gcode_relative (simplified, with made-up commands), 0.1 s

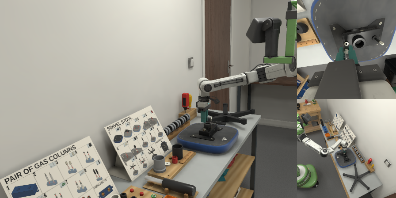R 857 -204 161, 0 0 -100, -2 -100 0, 17. Base. Camera 291 1295 729, 52 -81 -25, -85 -53 -6

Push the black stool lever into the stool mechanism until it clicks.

G91 G1 X0.0 Y0.0 Z-3.9 A0.0 B0.0 C0.0 S0.3
